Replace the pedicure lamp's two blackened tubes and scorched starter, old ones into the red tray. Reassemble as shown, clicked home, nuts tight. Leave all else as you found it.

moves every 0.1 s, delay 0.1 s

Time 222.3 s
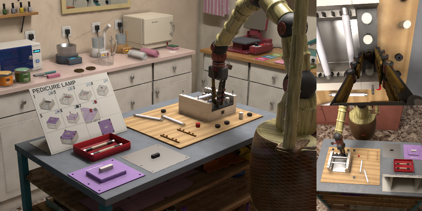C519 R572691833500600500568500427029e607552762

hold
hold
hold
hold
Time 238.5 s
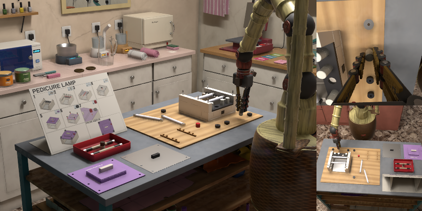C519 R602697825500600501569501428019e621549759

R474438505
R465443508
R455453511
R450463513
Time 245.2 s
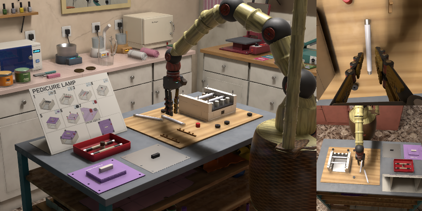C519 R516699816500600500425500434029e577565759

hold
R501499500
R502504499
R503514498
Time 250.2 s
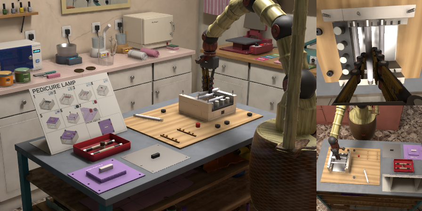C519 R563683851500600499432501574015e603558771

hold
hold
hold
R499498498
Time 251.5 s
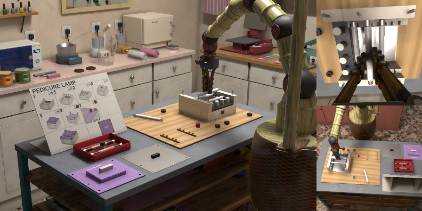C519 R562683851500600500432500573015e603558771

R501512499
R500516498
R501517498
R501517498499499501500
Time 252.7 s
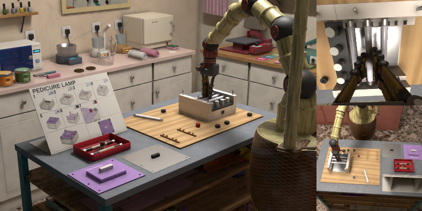C519 R562692851499600500432499573014e602562774

hold
R501506498
R501502498
R500499499
R500495499
hold
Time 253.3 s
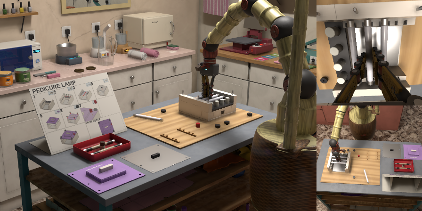C519 R562692851499600499432500573014e602562774

hold
R501497498500500500500
hold
hold
hold
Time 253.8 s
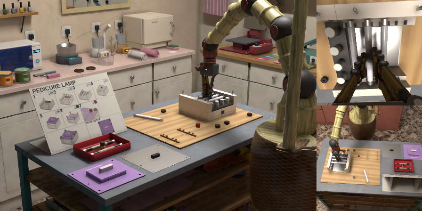C519 R562692851499600499432500573014e602562774

R500498498
hold
hold
hold
R501498498500500500510
R501498498500500500509
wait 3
R500498499
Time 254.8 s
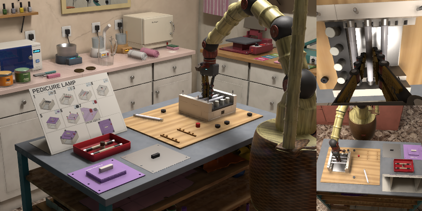C519 R563692851499600499432500573022e602562774

hold
hold
hold
hold
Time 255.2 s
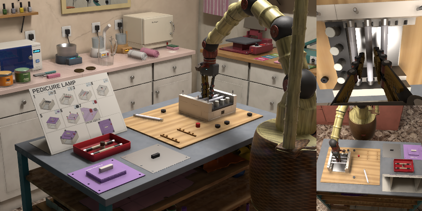C519 R562692851499600499432500573024e602562774

hold
hold
R501498498501500499500
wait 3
R500483499
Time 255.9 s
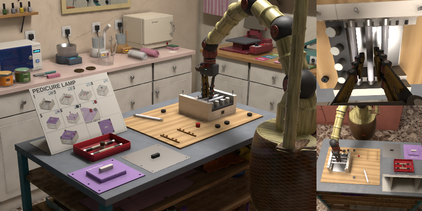C519 R563692851500600500432500573024e602562773

R500468500
R499456500
R498456497500499500505
R489461495500494500500
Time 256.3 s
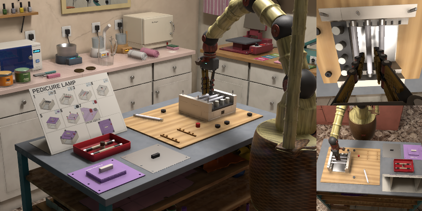C519 R563682851500600500432500573024e603557770

R476470491500487500500
R458483486500474499500
R443492482500463499500
R436503478499458499500
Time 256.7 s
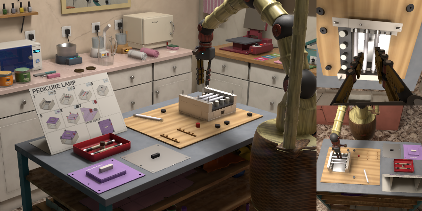C519 R554669849500600501420499559029e601553766

R436509478500457500500
R438513479500456501500
R439515479500456501500
R439519479500456501500
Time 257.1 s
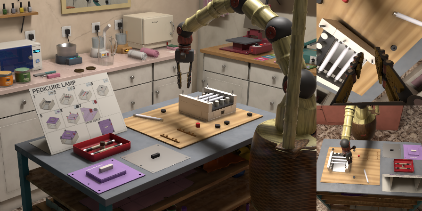C519 R524674840501600500400501495029e584562765

R439522480500457501500
R441526480500457501500
R444530481501457501500
R451533483501460501500
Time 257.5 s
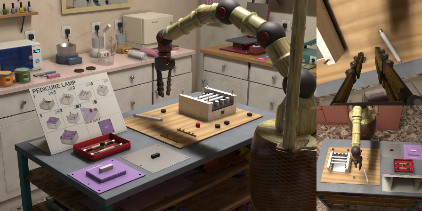C519 R503682833501600499417500445029e573571765

R460533487500466501500
R475530492500478501500
R488524496500488501500
R497512499
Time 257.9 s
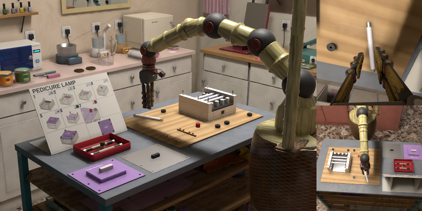C519 R485696827501600499451500413029e561585765

hold
hold
hold
hold
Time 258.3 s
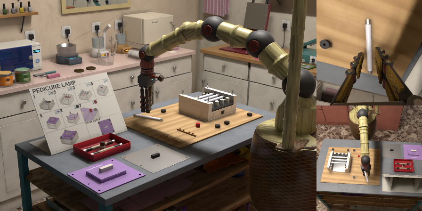C519 R484699827501600500455500411029e560588765

hold
hold
R503498501
hold
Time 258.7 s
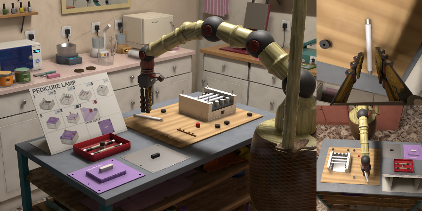C519 R484699827500600500454500411029e560588765

hold
hold
R503509498
R504519497
R504524497
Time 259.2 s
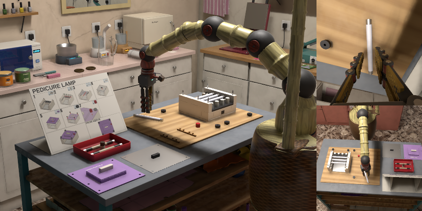C519 R485702827501600500454500411029e560589766

R502519500501501501500
R502511500
hold
hold
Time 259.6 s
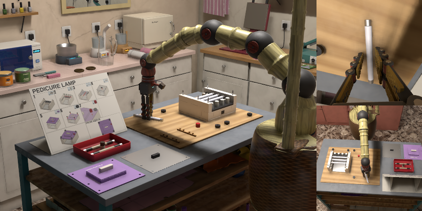C519 R485709826500600500454500411029e559592766

R502498499500500500472
hold
hold
R501498500
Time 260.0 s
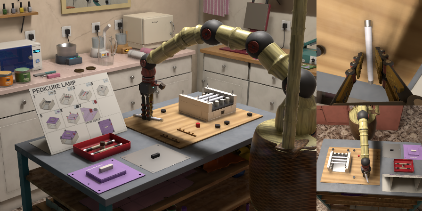C519 R485709826500600500454500411029e559592766

hold
hold
hold
hold
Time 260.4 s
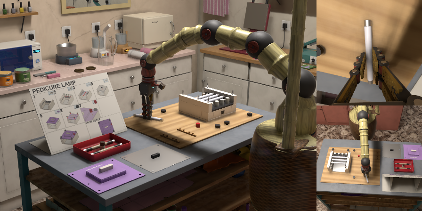C519 R485709826500600500454500411015e559592766

hold
hold
hold
hold
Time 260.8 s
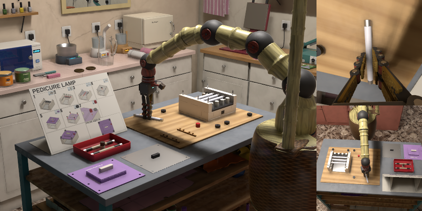C519 R485709826500600500454500411015e559592766

R502486500
R502472500500499500500
R505456503500496501500
R512451505500492500500
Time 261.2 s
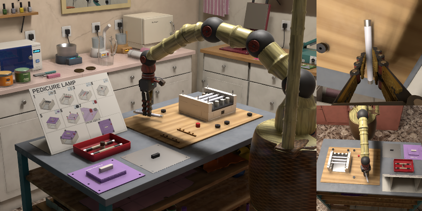C519 R485700827500600501456500410015e561586765

R525450513500484500500
R537454521499477499500
R548460527499473499500
R552465529500472499500
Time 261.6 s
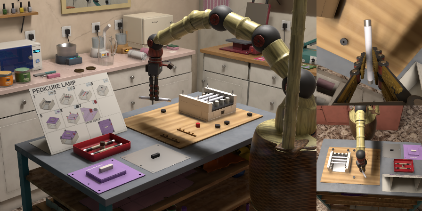C519 R496684832499600500478500402015e568576765

R554471530500472499500
R555475530500472499500
R556480531500471499500
R557483532501471499500
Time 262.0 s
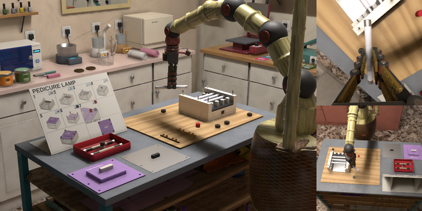C519 R517673845499600500517500402015e580567768

R558487533501472499500
R557492532500473499500
R553501529500475499500
R546509525501478499500
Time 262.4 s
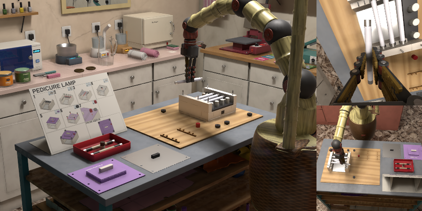C519 R542669860499600499557500418015e594563775

R531520516501486499500
R516526508501493499500
R505527502
R501522499501499500500
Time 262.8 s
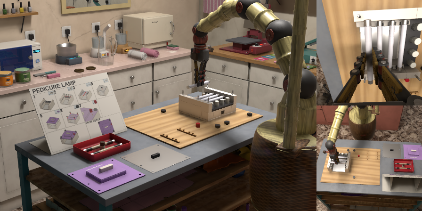C519 R551679865500600499568499427015e597567779

R500511498
hold
hold
hold
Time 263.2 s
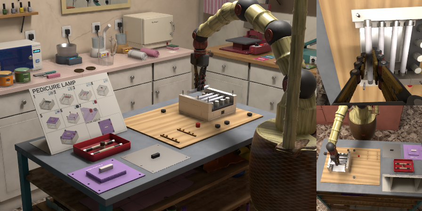C519 R551682865500600500568500427015e597568780

hold
hold
hold
R499498497
hold
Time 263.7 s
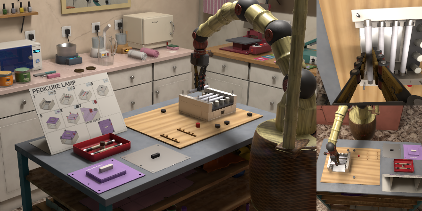C519 R551682865500600500568500427015e596568780

R499498497
hold
hold
hold
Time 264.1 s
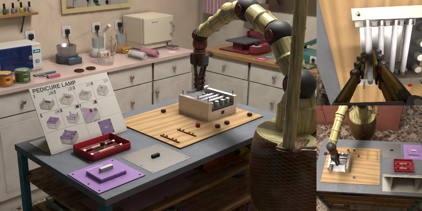C519 R551683865500600500568500427015e596568780

R500499498
R499500498
R499506497
R499512498
R500516498
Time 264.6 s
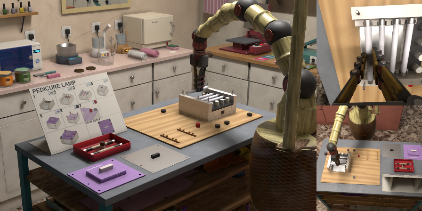C519 R550684864500600500568500427015e596569780

R500517499
R500517498
R499512497
R500506497
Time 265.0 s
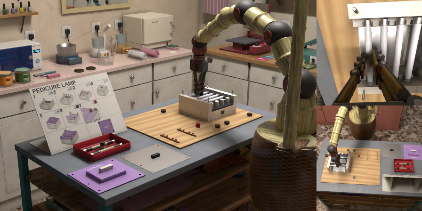C519 R550691865500600500568500427015e595572782

R501507496
R501509496
R501510496
R501510496
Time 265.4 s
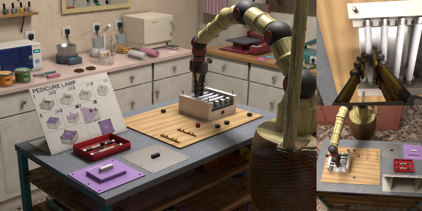C519 R550692865501600502568501427015e594573782

hold
hold
R501506496
R500502497
R500498498
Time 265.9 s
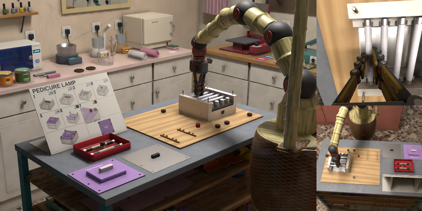C519 R550692865501600502568501427014e594573782

R500495499
R500494499
hold
hold
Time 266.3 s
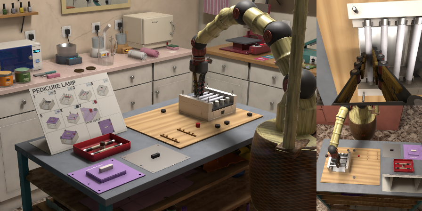C519 R550692865501600501568500427015e595572782

R501497498500500500500
hold
hold
hold
R500498498
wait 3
R501498498500500500510
R501498498500500500508
hold
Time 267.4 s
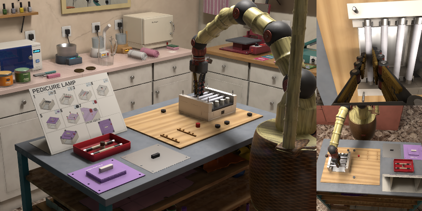C519 R550692865501600501568500427015e595572782

hold
hold
R500498499
hold
